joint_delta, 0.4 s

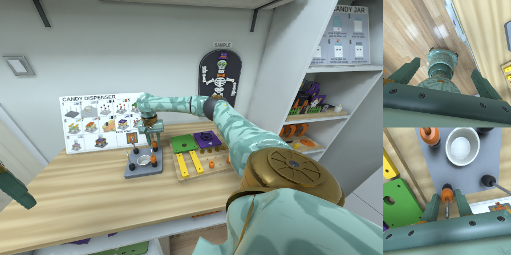R joints 100 57 -92 76 124 -105 -79, 564 -421 71, 0 0 -100, 75 66 0, 34. L joints 140 15 -100 98 161 -105 111, 412 18 285, 0 0 -100, 0 -100 0, 110. Torso joints 261. Base. Head -60 32. Camera 144 -77 478, 43 -73 -53, -86 -51 0

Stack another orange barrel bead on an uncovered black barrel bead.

R516503501505515478512505 L500500500501500500500500 B500500500
